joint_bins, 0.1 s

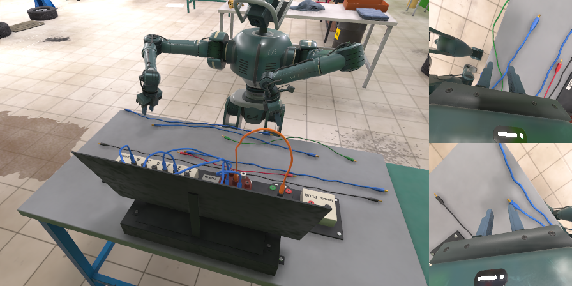R joints 112 73 -117 103 82 -102 -38, 391 -468 122, -17 -34 -92, -91 42 1, 32. L joints 117 25 -117 127 108 -85 12, 302 144 120, -6 36 -93, 99 17 0, 32. Torso joints 434. Base. Camera 1279 110 779, -73 -20 -65, -27 96 1

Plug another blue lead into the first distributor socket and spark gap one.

127 138 125 132 113 125 118 74 124 111 129 123 130 124 132 74 128 128 128 128
